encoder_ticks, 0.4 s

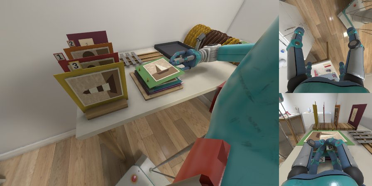R joints -18 50 4 81 143 -82 24, 292 -418 44, 39 92 -7, 64 -32 -70, 2, tips 0 -9 122, 10 0 123, 0 6 123, -6 0 123. L joints 81 105 -58 110 -67 103 -62, 343 467 347, 0 1 -100, 0 -100 -1, 126, tips 0 73 123, 73 0 123, 0 -73 123, -73 0 123. Torso joints 475. Base. Head -45 46. Camera 133 -57 247, 49 -49 -72, -71 -71 0
1844,2612,2092,2967,3671,1118,2321,2,0,-9,122,10,0,123,0,6,123,-6,0,123,2964,3241,1384,3295,1283,3220,1342,126,0,73,123,73,0,123,0,-73,123,-73,0,123,475,0,0,2048,1535,2570

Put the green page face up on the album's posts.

1837,2623,2091,2985,3654,1141,2329,0,0,19,98,-29,0,83,0,-33,81,31,0,82,2964,3241,1384,3295,1283,3220,1342,126,0,73,123,73,0,123,0,-73,123,-73,0,123,475,0,0,2048,1537,2570
